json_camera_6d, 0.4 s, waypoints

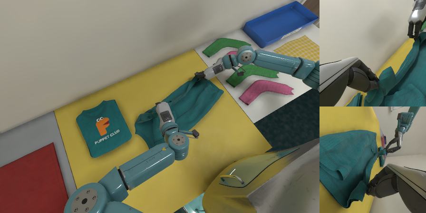R 201 -163 784, -44 -10 89, -76 57 -31, 0, tips 14 40 125, 21 53 126, 5 49 124. L 6 16 669, -18 -4 98, 32 94 10, 0, tips 14 -39 125, 22 -48 125, 5 -48 125. Base. Camera 722, 0 -38 -92
{"right": {"position": [0.201, -0.163, 0.784], "rotation": [0.477, 0.815, 0.328, -0.759, 0.571, -0.313], "gripper": 0.000, "thumb": [0.014, 0.040, 0.125], "index": [0.021, 0.053, 0.126], "middle": [0.005, 0.049, 0.124]}, "left": {"position": [0.006, 0.016, 0.669], "rotation": [0.932, -0.328, 0.156, 0.316, 0.944, 0.098], "gripper": 0.000, "thumb": [0.014, -0.039, 0.125], "index": [0.022, -0.048, 0.125], "middle": [0.005, -0.048, 0.125]}, "base": [0.000, 0.000, 0.000]}

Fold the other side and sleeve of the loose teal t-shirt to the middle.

{"right": {"position": [0.211, -0.147, 0.791], "rotation": [0.462, 0.810, 0.361, -0.759, 0.572, -0.312], "gripper": 0.000, "thumb": [0.016, 0.052, 0.122], "index": [0.020, 0.043, 0.123], "middle": [0.005, 0.048, 0.124]}, "left": {"position": [0.025, 0.047, 0.689], "rotation": [0.922, -0.355, 0.156, 0.326, 0.927, 0.183], "gripper": 0.000, "thumb": [0.017, -0.062, 0.116], "index": [0.020, -0.034, 0.119], "middle": [0.005, -0.042, 0.122]}, "base": [0.000, 0.000, 0.000]}
